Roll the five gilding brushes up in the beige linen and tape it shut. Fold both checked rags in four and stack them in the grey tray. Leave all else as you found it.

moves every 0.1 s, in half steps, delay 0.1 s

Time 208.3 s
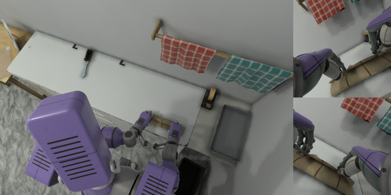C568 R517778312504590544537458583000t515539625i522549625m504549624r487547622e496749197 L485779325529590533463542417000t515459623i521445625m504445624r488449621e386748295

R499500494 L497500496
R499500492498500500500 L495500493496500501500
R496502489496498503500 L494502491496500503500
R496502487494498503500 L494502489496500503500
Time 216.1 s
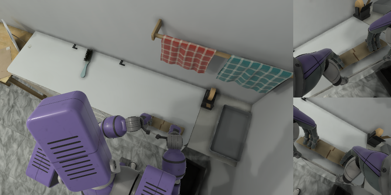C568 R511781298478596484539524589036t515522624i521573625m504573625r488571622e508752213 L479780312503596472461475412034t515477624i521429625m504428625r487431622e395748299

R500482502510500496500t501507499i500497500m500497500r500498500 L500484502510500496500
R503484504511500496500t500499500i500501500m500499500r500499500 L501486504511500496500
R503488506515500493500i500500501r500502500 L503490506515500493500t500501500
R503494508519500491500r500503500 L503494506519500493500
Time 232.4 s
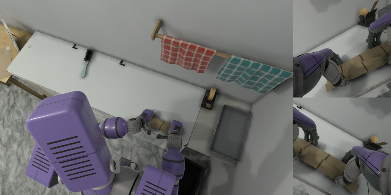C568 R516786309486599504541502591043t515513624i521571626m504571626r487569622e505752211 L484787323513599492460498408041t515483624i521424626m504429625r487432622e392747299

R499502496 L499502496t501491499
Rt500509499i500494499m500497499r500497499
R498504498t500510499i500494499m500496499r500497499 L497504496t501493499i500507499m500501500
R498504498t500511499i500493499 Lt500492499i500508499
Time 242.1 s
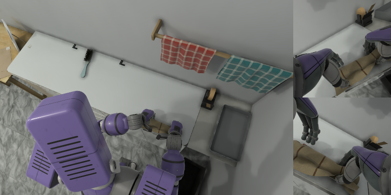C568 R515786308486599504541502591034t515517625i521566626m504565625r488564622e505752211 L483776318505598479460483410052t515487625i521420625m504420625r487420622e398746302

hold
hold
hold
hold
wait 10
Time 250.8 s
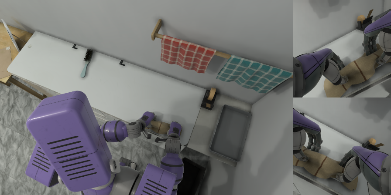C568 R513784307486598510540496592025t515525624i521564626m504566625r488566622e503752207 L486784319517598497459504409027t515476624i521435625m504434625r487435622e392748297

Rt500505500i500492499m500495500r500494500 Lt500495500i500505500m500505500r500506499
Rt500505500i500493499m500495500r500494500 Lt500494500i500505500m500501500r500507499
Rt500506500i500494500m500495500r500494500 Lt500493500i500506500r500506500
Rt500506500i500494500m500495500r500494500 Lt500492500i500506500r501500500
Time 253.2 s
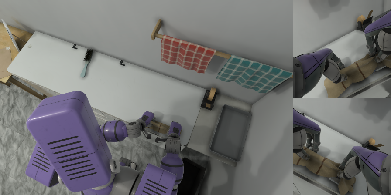C568 R513782307486598510540496592001t514532625i520546624m504549625r487548622e503752207 L486783320517598497459504409013t515470625i521445627m504439625r487442621e393748297

R500498502 L500496500
R500496500 Lt501491498
R500498500i500494498
Lm500501500r500501500
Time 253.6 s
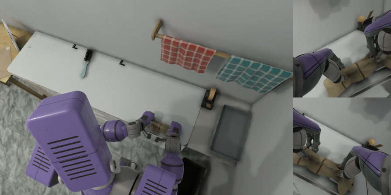C568 R513782307486598510540496592000t514532625i520546624m504548625r488547622e504752207 L486782320517598497459504409013t515470625i521445627m504439625r487442621e393748297

Lt501491498
Li499509498
Rt501516495 Lt501490497
Li499510497r500501500
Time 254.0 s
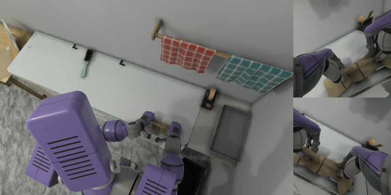C568 R513782307486598510540496592000t515533625i521547625m504548625r488547622e504752207 L486782320517598497459504409012t515470625i521445627m504440625r487443622e393748297

Lt501489497m500501499
Li499511496
Lr500501500
hold
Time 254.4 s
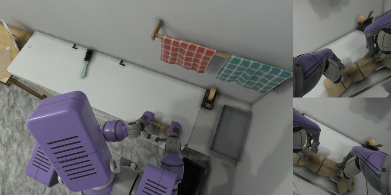C568 R513782307486598510540496592000t515533625i521547625m504548625r488547622e504752207 L486782320517598497459504409012t514470625i521445627m504441624r487444622e393748297

Lt501488497r500501499
Lr500502499
hold
Lt502487497r500501500
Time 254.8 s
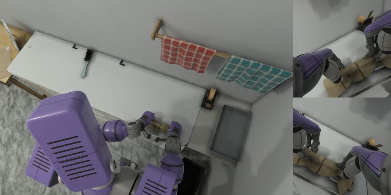C568 R513782307486598510540496592000t515533625i521548625m504548625r488547622e504752207 L486782320517598497459504409012t514470625i521445627m504441624r487444621e393748297

hold
Li499511496
hold
Lt502486496
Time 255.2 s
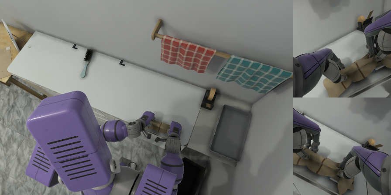C568 R513782307486598510540496592000t515533625i521548625m504548625r488547622e504752207 L486782320517598497459504409012t514470625i521445627m504441624r487444621e393748297

Lm500501500
hold
hold
Li499512496
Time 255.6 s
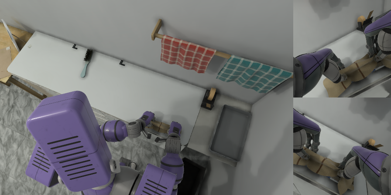C568 R513782307486598510540496592000t515534625i521548625m504548625r488547622e504752207 L486782320517598497459504409011t514470625i521445627m504442624r487444622e393748297

Lt502485496
hold
hold
Lr501502499
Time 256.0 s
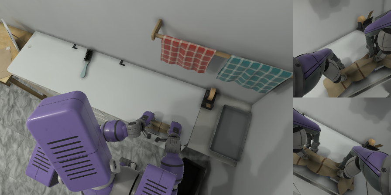C568 R513782307486598510540496592000t515534625i521548625m504548625r488547622e504752207 L486782320517598497459504409011t514470625i521445627m504442624r487444622e393748297

hold
hold
Lr500501500
hold
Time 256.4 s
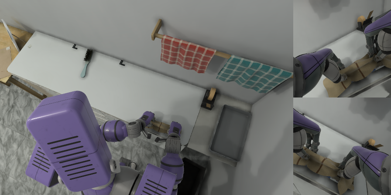C568 R513782307486598510540496592000t515534625i521548625m504548625r488547622e504752207 L486782320517598497459504409011t514470625i521445627m504442624r488444621e393748297

hold
hold
R500496500498500500500 L500496500498500500500t502485496r500502499
R500492502496500503500 L500492500496500501500
R501488504494502503500 L503488504494500501500
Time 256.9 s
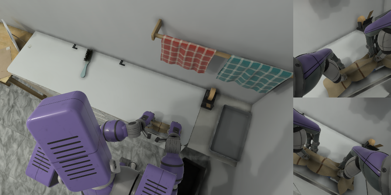C568 R513781307486599509540497592000t515534625i521548625m504548625r488547622e504752208 L486782320517598496459503409011t514470625i521445627m504442624r487444622e393748297

R503486504494502503500 L503484506494500503500i499513496
R503484506494500503500 L503484506494500503500
R503484508492500503500 L503484506492500503500t502484496m500501500
R504486510492500503500 L506486509492500503500
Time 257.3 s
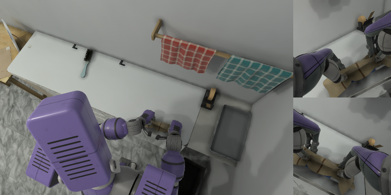C568 R514778308483598505541502591000t515534625i521548625m504548625r488547622e506753213 L487779320515598491460498409012t514471625i522446627m504442624r487445621e395748300

R506488511492500503500 L506488511494500503500i498512496e511490518
R506490513494500503500 L506490513494500503500t502482495
R507490515494500503500 L505492515494502503500m500501500
R507494515 L505494515494502503500
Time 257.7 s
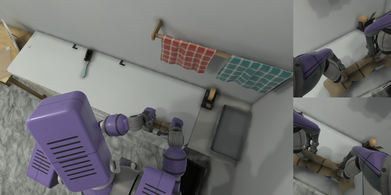C568 R515776311481598500541508591000t515534625i521548625m504548625r488547622e508753220 L488776323513598486460493409011t514471625i522447626m504443624r487446621e398746303

R507494515496500501500 L507492515496500501500
R507494515496500503500 L507494515496500501500
R507494515496500503500 L507494515496500501500i499512496
R507494515496500501500 L507494515496500503500
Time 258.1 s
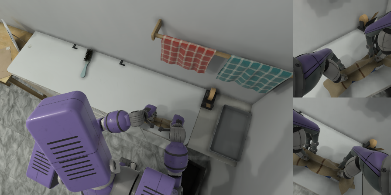C568 R516775314479598497541511591000t515534625i521548625m504548625r488547622e510753225 L489775326512598483459489409011t515471625i522447626m504444624r487446621e400745305

R507496515496500501500 L507494515496500503500
R506496511 L506496511
R504496510498500502500 L503496508498500500500
L503498504
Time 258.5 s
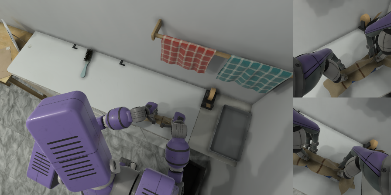C568 R517774317479598495541513590000t515534625i521548625m504548625r488547622e511753228 L490774329511598481460487409011t515471625i522447626m504444624r487446621e402744307

R500500502500500500500
hold
hold
hold
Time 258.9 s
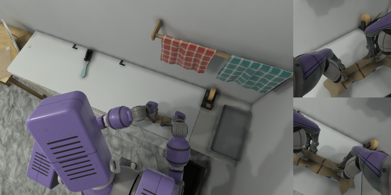C568 R518774317478597494541514590000t515534625i521548625m504548625r488547622e511753229 L491773329510597480460486409011t515471625i522447626m504444624r487446621e403744307

hold
hold
hold
hold
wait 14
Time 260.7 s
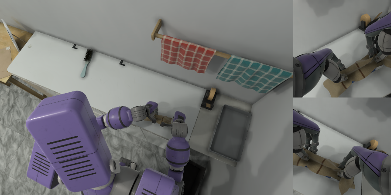C568 R518774317478597495541514590000t515534625i521548625m504548625r488547622e511753229 L491774329510597480460486409011t515471625i522447626m504444624r487446621e403744307

hold
hold
hold
hold
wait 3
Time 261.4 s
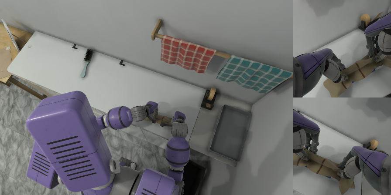C568 R518774317478597495541514590000t515534625i521548625m504548625r488547622e511753229 L491774329510597480460486409011t515471625i522447626m504444624r487446621e403744307

hold
hold
hold
hold
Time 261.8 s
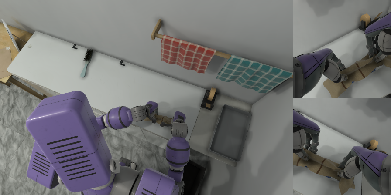C568 R518774317478597495541514590000t515534625i521548625m504548625r488547622e511753229 L491774329510597480460486409011t515471625i522447626m504444624r487446621e403744307

hold
hold
hold
hold
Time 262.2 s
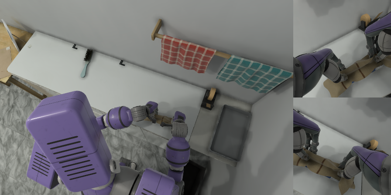C568 R518774317478597495541514590000t515534625i521548625m504548625r488547622e511753229 L491774329510597480460486409011t515471625i522447626m504444624r487446621e403744307

hold
hold
R500500500496500501500 L500502498496502501500
R500504498492500503500 L500504498492502503500
R500506500487500506500 L498504500487500506500
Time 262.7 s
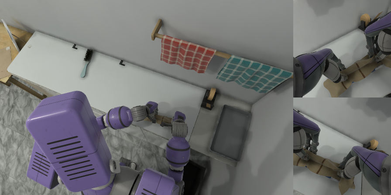C568 R518774317478597493541516590000t515534625i521548625m504548625r488547622e512752230 L490774329510597478460484410011t515471625i522447626m504444624r487446621e403743307

R500508500483500507500 L498506500483500507500
R500510500483500507500 L500508500483500507500
R500510500483500509500 L500508498483500509500
R500508500483500509500 L500506498483502509500
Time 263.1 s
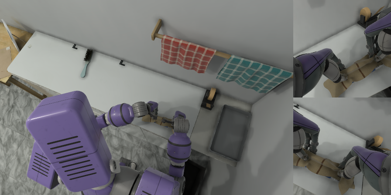C568 R517776316472594481539529587000t514534625i521548625m504549625r488547622e513752236 L490775328505594467461471412011t515471625i522447626m504444624r487446621e407743308

R500510502483500507500 L500506500483502507500
R500510502483498507500 L500508502483500507500
R500508502483498507500 L500508502483500507500e512486520
R500510502481500507500 L500508500481502507500e507478531
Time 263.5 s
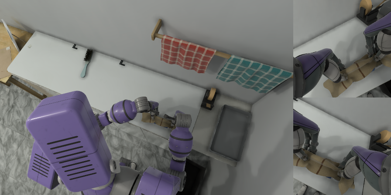C568 R517777316467589469536542583000t514534625i521548625m504549625r488547622e515750243 L490777328499589455463458417011t515471625i522447626m504444624r488446621e410741311

R500510502481500507500e517488526 L500508502483500509500e507476531
R501510504483500507500e526484522 L501510504483500509500e511476527
R503512504483500507500e520486523 L503512504483500507500e514482520
R503514504483500509500 L503512504481500507500e515482518
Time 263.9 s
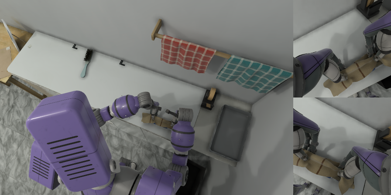C568 R517780316462582457534555576000t514534625i521548625m504549625r488547622e519747248 L490779328493582443466445424011t515471625i522447627m504444624r488446621e412736317

R503514504483500509500 L501512506481500507500e516480520
R503512506483500507500 L503510508483502507500e519482515
R501512504483500507500 L503512506483502507500
R503512506483500507500e513482526 L503510506483500507500
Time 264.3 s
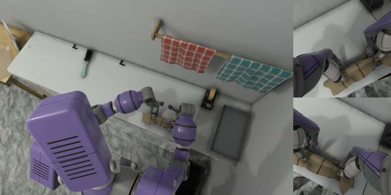C568 R517782317457573446530567568000t514534625i521548625m504549625r488547622e519745255 L490781329489573433469433432011t515471625i522447627m504444624r488446621e417732320

R503514508483500507500e521478527 L503510508483500507500
R506516509485502507500e513480528 L504514510485500507500
R506514511485502507500e506482533 L504514513487500506500
R504514511487500506500e506480533 L507512515487500506500
